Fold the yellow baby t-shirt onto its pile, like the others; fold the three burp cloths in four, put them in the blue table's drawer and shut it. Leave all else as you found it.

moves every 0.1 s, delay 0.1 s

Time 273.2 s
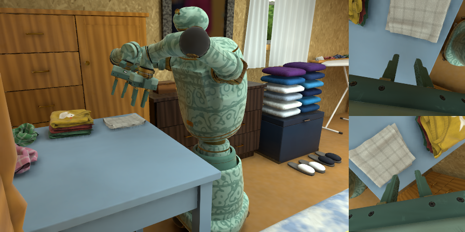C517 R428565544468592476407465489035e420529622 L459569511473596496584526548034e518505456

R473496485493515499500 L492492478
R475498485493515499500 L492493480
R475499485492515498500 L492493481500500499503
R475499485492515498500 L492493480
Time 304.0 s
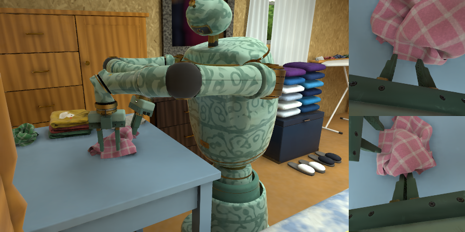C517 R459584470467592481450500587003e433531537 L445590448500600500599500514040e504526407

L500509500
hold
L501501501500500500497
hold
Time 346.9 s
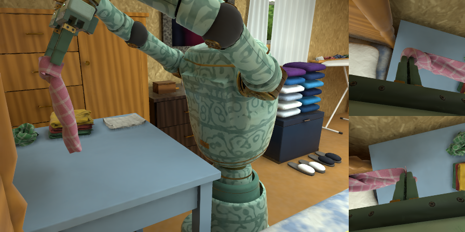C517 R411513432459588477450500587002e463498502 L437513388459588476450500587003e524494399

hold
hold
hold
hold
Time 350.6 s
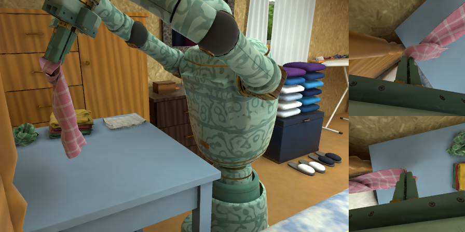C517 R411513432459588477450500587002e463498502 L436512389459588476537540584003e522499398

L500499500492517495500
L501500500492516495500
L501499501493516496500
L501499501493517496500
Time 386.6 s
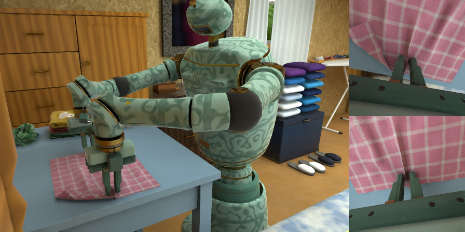C517 R426595452504600493413500450014e439552525 L459595395496600507586500550014e532537381

hold
R500503501500500500497
L501503500
R500504500500500499506
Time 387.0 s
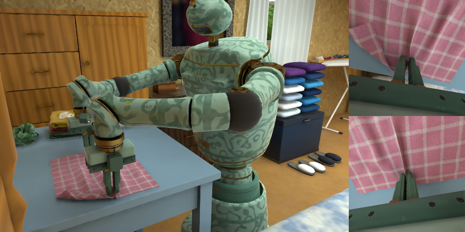C517 R426595452504600493414499450003e439552525 L459595395495600507586500550008e532537381

R500503500
R500503501500500500495 L501504500
hold
hold
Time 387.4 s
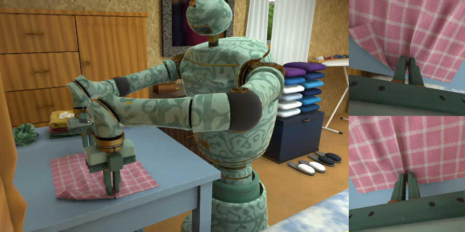C517 R426595452504600492414500450007e439552525 L459595395495600507586501550008e532537381

hold
R500504500
hold
R500503500
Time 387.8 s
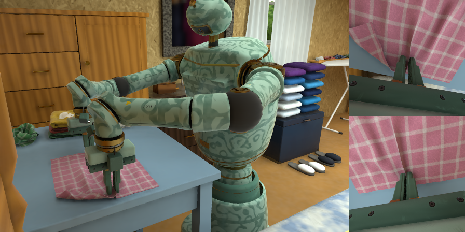C517 R426595452504600493414500450003e439552525 L459595395495600507586501550008e532537381

hold
hold
L501503500
hold
hold
L501504500
hold
R500504500
hold
R500503500
hold
hold
hold
hold
R500504500
hold
R500503500
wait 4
L501503500
hold
R500504500 L500504500
hold
R500503500
hold
hold
L501503500
R500504500
hold
R500503500 L501504500
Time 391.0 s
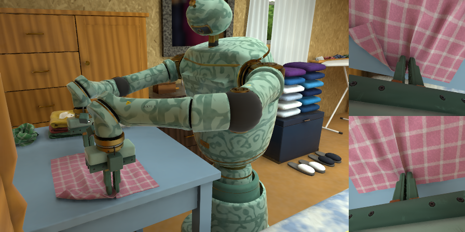C517 R426595452504600493414500450003e439552525 L459595395495600507586501550008e532537381

hold
hold
hold
hold
R500504500
hold
R500503500
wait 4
R500504500 L501503500
hold
R500503500 L500504500
hold
hold
hold
R500502500 L501503499
L501502499
R500501500 L501501500
R500500501 L501501500500500500495
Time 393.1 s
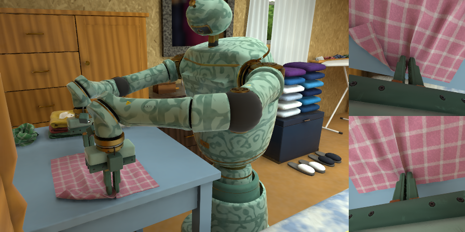C517 R426595452504600493414500450003e439552525 L459595395496600507586500550008e532537381

hold
hold
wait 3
R500494500 L500495499
R500487500 L500488499
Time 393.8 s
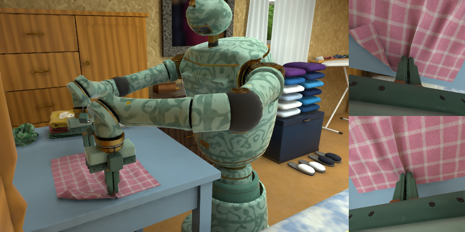C517 R426595452504600493414500450003e439551525 L459594395495600507586500550002e533536381

R499479500 L499479499
R499474500 L499474499
R497470500499500501500 L497470500500500501500
R496470501499500503500 L496471501499500502500
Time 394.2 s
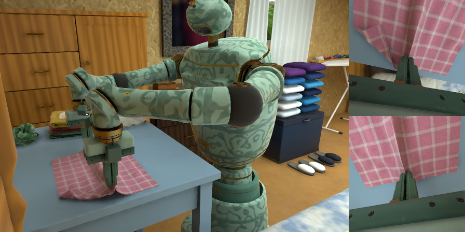C517 R425587452504600492413500450003e438547525 L458587394495600507586500550002e532533381

R495470502499500503500 L494470502498500503500
R494471503499500503500 L494470502498500503500
R493471503498500503500 L493470503498500503500
R493471503498500503500 L494471503498500503500
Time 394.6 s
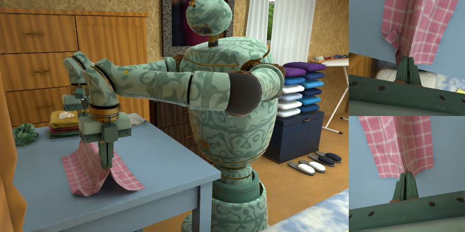C517 R423573452500600490414495450003e436537526 L456573395491600505586505550002e531525382

R493471504498500503500 L493471503498500503500
R492472504498500503500 L493471503499500503500
R493474504499500503500 L493474504499500503500
R493476504499500503500 L493477504498500503500
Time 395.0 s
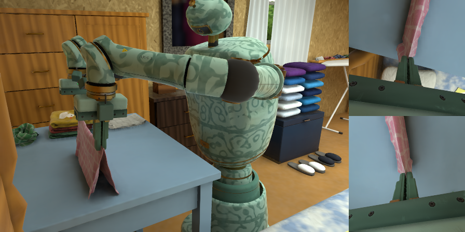C517 R420563453496599488414490450003e436532527 L453563396488599503586509550002e530521383

R495482503 L494482503
R496487502499500502500 L496486503499500502500
R498493501
R500497501 L500497501
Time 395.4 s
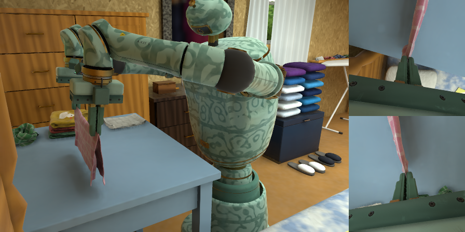C517 R417555455493599486414487450003e436527528 L450555397484599501586513550002e528516385

hold
hold
hold
hold
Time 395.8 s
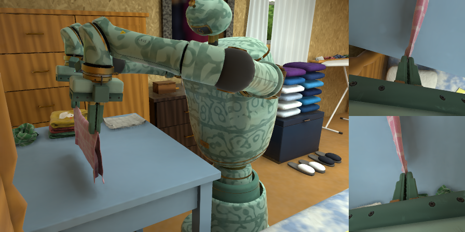C517 R417555455492599486414487450003e436527528 L450555397484599501586513550002e528516385

hold
hold
hold
hold
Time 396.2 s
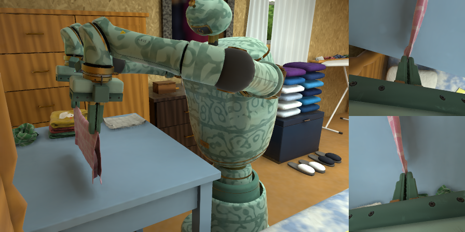C517 R417555455492599486414487451003e436527528 L450555397484599501586513550002e528516385

hold
hold
hold
hold
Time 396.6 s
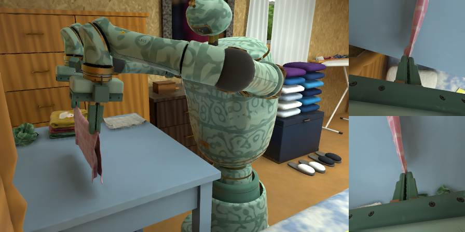C517 R417555455492599486414487451003e436527528 L450555397484599501586513550002e528516385

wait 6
R501504501499500501500 L501504501499500501500
R502509502 L502510502499501502500
R504515504498500502500e496518510 L505515504499501503500
R507517506497499503500 L508517505498500504500
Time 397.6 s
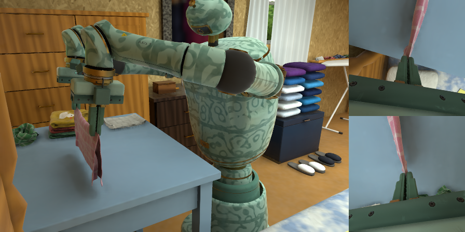C517 R417557455492599486414485451003e435528529 L451557398483599500586515549002e529518384

R512517508497499504500 L513516508498500504500
R515513510497500504500 L516514509498500504500
R518512510498500504500 L518513510498500504500
R518513510498500504500 L518513510498500504500
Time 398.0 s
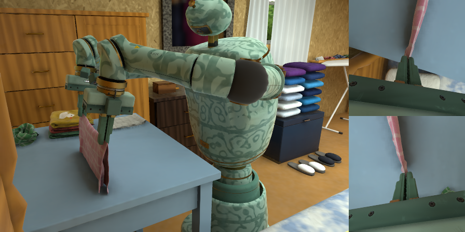C517 R421563458486597481416479451002e433536535 L455563400477597497585521549002e535522380

R517514510499500503500 L517513510498500503500
R516514510499500502500 L517514510499500502500
R516514510499500502500 L517514510499500502500
R516514510498500502500 L516514509499500502500
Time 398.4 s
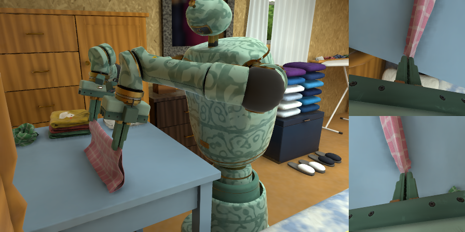C517 R429570462481596479417473452002e432541543 L463570405472596494583527548002e543526376

R517514510498500502500 L516515509498500503500
R516514509499500503500 L516515509
R516514509499500503500 L516514509499501502500
R516515509499500502500e501513507 L516515509499501502500
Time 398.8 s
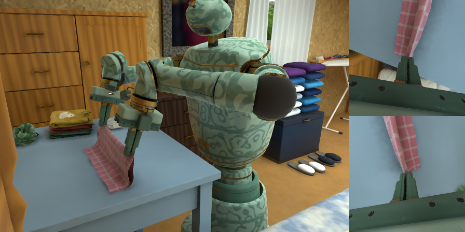C517 R435575466478595477418469452002e432544546 L469576408469595492582531548002e547528375

R516515509499500502500 L517515509499500502500e511505497
R516515509499500502500 L517515509499500502500
R516514510499500502500 L516514509499500502500
R516515510499500501500 L516515509499500502500
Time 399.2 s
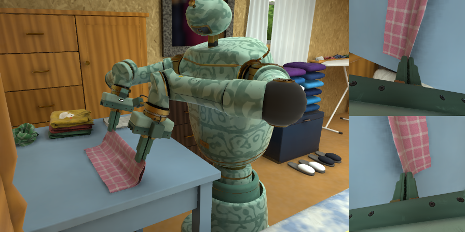C517 R443583470475593475419465453002e433550550 L476583412466593490581535547002e552532373

R516515509499500501500 L516515509499500502500
R516514509499500502500 L517514509
R516513509 L516513509
R514511508 L514511508
